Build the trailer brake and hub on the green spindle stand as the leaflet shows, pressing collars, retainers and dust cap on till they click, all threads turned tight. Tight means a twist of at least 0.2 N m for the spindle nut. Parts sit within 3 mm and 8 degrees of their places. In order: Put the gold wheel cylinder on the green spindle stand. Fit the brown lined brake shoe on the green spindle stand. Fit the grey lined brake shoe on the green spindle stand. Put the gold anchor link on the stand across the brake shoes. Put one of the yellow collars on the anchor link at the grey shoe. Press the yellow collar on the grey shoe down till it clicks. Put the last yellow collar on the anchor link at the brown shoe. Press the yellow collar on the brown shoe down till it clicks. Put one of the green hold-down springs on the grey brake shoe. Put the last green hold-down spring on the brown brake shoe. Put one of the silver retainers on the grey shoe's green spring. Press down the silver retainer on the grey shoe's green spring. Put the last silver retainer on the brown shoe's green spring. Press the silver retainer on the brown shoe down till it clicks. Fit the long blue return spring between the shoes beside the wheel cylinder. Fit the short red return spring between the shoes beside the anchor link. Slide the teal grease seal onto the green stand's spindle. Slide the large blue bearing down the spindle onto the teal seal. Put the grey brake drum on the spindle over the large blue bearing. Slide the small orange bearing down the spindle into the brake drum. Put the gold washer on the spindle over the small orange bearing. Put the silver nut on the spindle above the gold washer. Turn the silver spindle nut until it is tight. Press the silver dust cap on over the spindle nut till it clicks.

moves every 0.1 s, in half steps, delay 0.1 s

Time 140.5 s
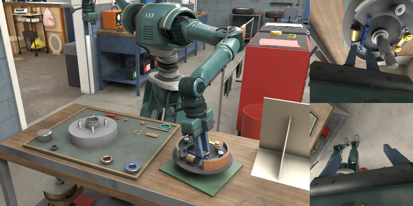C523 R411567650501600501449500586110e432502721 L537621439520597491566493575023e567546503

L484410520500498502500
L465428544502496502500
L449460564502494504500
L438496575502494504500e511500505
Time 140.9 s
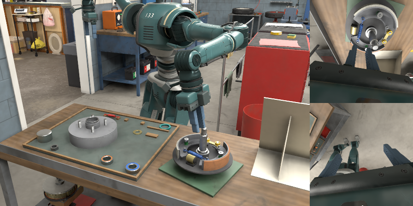C523 R411567650501600501449500586110e432502721 L532603446519598491565494576023e572543506

L435518580502494504500e504506502
L433524582503492506500
L433526582503492506500
L433526582503494506500
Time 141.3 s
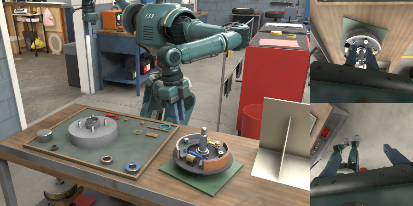C523 R411567650501600501449500586110e433503721 L518606464516598493561495579023e573543507

L433526582503494506500
L433526582502492504500
L435526580502492504500
L435524580503494506500
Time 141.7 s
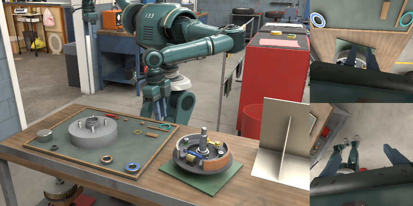C523 R411567650501600501449500586110e433503721 L503612482514599495556496582023e569545504

L435524582503494506500
L433526582503494506500
L433526580501494506500e443522478
L435524580501492506500e435524481
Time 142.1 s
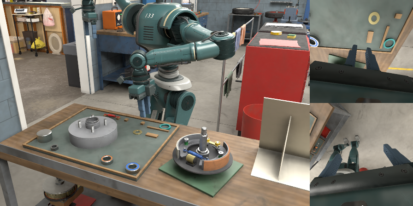C523 R411567650501600501449500586110e433503721 L489618500510599497553497585023e559550499

L435524580501492506500e430528484
L435526582502494504500e422528485
L433524582502494504500e416532489
L433522580501492506500
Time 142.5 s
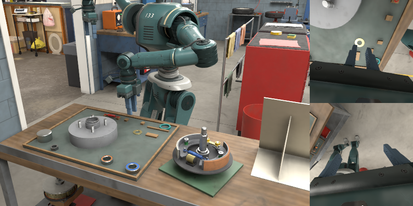C523 R411568650501600501449500586110e432502721 L474623518507600498548498587023e543556496

L435526580501492506500
L435526580501494506500
L435524580503494506500
L436524578502494504500
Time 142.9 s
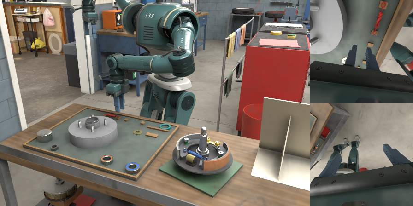C523 R411567650500600501449500586110e433503721 L460628536503600499544500590023e524565496

L447526564500494504500
L465528544500496504500
L483522524
L493510509
